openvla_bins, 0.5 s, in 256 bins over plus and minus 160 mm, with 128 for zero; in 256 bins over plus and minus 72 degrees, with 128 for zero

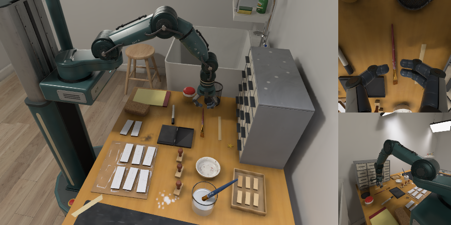R 161 -25 1053, 2 75 67, 99 7 -11, 18, tips 0 -16 108, 10 15 109, -10 16 109. Camera 746, 0 -75 -66

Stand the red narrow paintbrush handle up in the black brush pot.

127 136 135 128 127 129 43 128 128 128 128 128 128 128 128 128
